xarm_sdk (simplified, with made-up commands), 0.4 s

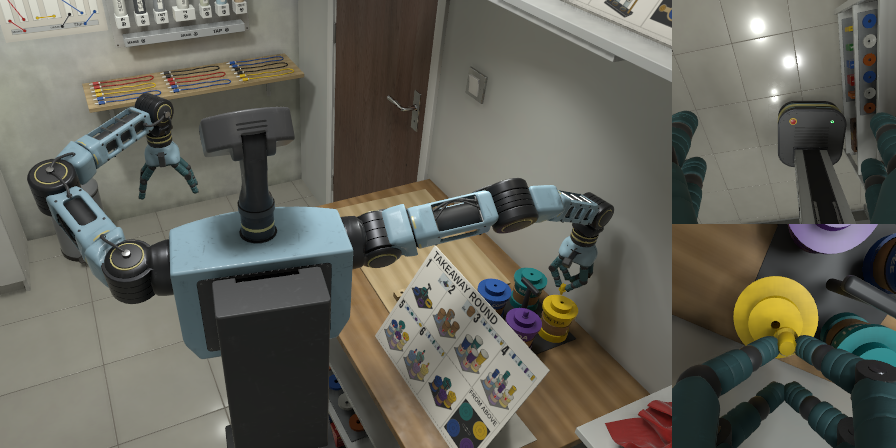R 133 -776 174, 0 1 -100, 79 61 1, 8, tips 18 -10 131, 19 14 132, -19 6 130, -19 -6 130. L 524 180 330, 0 0 -100, 0 -100 0, 112, tips 19 66 131, 19 -66 131, -19 -66 131, -19 66 131. Base. Camera -824 67 1207, 77 -19 -61, -23 -97 2
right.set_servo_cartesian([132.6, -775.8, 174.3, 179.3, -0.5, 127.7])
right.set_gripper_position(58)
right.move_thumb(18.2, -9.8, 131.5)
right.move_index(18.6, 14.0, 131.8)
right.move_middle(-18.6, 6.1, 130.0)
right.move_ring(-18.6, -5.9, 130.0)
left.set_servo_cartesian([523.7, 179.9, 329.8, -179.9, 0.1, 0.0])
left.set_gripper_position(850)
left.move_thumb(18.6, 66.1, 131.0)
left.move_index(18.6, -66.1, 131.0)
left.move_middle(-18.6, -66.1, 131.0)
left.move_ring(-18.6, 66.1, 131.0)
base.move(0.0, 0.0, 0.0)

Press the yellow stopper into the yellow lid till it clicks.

right.set_servo_cartesian([128.5, -782.3, 161.0, 180.3, 0.0, 127.4])
right.set_gripper_position(0)
right.move_thumb(18.1, -1.9, 128.4)
right.move_index(18.6, 1.1, 126.6)
right.move_middle(-18.6, -0.9, 126.9)
right.move_ring(-18.6, 1.1, 126.9)
left.set_servo_cartesian([523.9, 181.0, 329.4, -179.9, 0.1, 0.0])
base.move(-0.2, 0.0, 0.0)
